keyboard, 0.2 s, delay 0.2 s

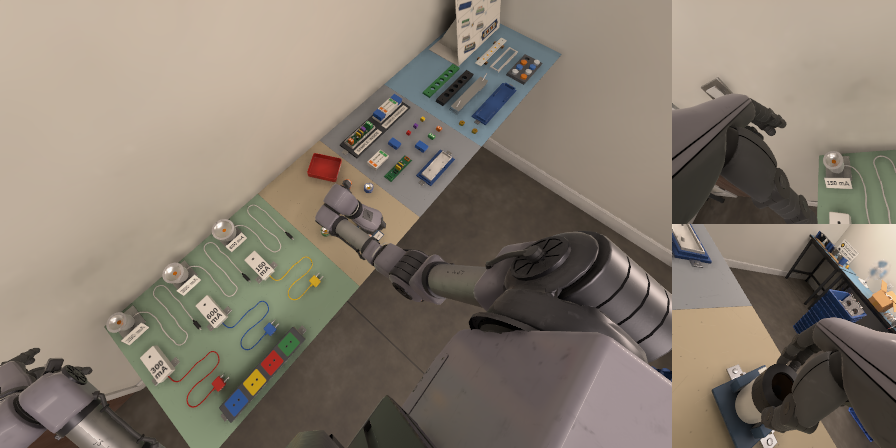R 116 892 348, 0 100 0, 98 0 -18, 52, tips 15 13 125, 23 79 126, 5 81 126, -11 40 66, -27 38 60. L -599 636 -77, -12 98 15, 96 15 -25, 96, tips 15 12 123, 26 -105 124, 5 -106 125, -16 -106 122, -40 -102 103. Base. Camera 998, 0 93 36, 100 0 0

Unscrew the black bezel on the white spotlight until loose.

R> r1 x19 thumb 1 6 -5 index 0 -6 -2 middle 0 -5 -2 ring 0 0 -3 little 0 0 -1
